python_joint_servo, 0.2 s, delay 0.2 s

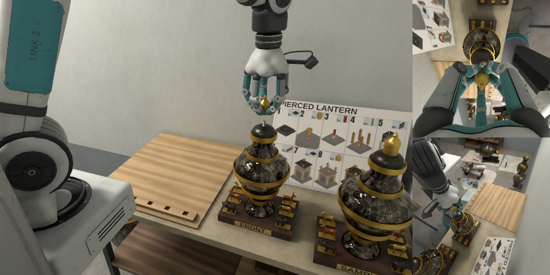R joints 37 14 99 0 66 -164, 470 -312 363, 0 0 -100, -59 81 0, 22, tips 0 -16 147, 18 -5 146, 11 17 146, -12 16 147, -18 -5 147. Torso joints 760. Base. Camera -187 -435 641, 80 36 -48, 38 -92 -5
arm.servo_j([0.651, 0.252, 1.724, 0.000, 1.160, -2.856])
arm.gripper.move(0.022)
arm.move_thumb(0.000, -0.016, 0.147)
arm.move_index(0.018, -0.005, 0.146)
arm.move_middle(0.011, 0.017, 0.146)
arm.move_ring(-0.012, 0.016, 0.147)
arm.move_little(-0.018, -0.005, 0.147)
torso.move(0.760)
base.move(0.000, 0.000, 0.000)

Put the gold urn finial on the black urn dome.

arm.servo_j([0.654, 0.276, 1.744, -0.006, 1.123, -2.857])
arm.gripper.move(0.008)
arm.move_thumb(0.000, -0.003, 0.140)
arm.move_index(0.003, -0.001, 0.139)
arm.move_middle(0.002, 0.003, 0.138)
arm.move_ring(-0.002, 0.002, 0.138)
arm.move_little(-0.005, 0.000, 0.140)
